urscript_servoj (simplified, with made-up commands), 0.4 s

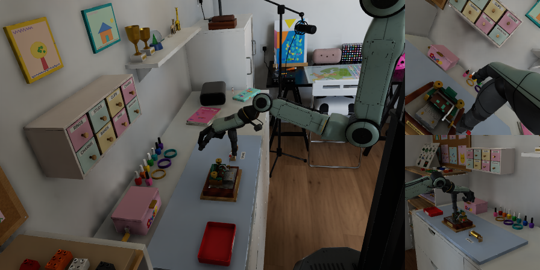R joints 26 -6 112 23 -57 -28, 568 -133 1012, 30 -1 -95, 95 -3 30, 115, tips 19 -13 147, 31 126 149, 8 125 150, -13 49 80. Torso joints 831. Camera 500 873 1658, 11 -86 -49, -99 -5 -12
servoj([0.4493, -0.0998, 1.9516, 0.4025, -0.9861, -0.4890])
rq_move(0)
set_thumb([0.019, -0.013, 0.147])
set_index([0.031, 0.126, 0.149])
set_middle([0.008, 0.125, 0.150])
set_ring([-0.013, 0.049, 0.080])
set_torso([0.831])

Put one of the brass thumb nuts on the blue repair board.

servoj([0.3663, -0.1099, 1.9718, 0.1782, -0.9620, -0.2203])
rq_move(22)
set_thumb([0.019, -0.002, 0.148])
set_index([0.031, 0.120, 0.150])
set_middle([0.008, 0.118, 0.150])
set_ring([-0.013, 0.049, 0.079])
